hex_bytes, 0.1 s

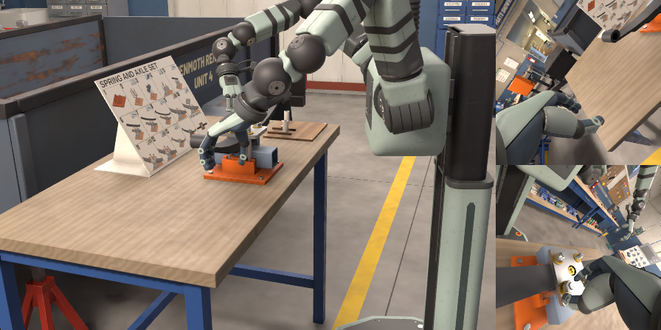R -45 438 1619, 0 100 -4, 19 -4 -98, 16, tips 13 20 104, 13 60 105, 5 37 62, -8 34 55. L -50 390 1097, 0 100 0, 94 0 -34, 40, tips 37 -22 103, 17 -75 105, 6 -75 107, -11 -74 102. Base. Camera 1388, -1 34 94, 100 3 0

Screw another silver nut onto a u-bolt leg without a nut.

7FC7FE80E7FD80F5D9CF47F3807800800800800800800800800800800800800800800800800813800800800800800800800800800800800800800800800
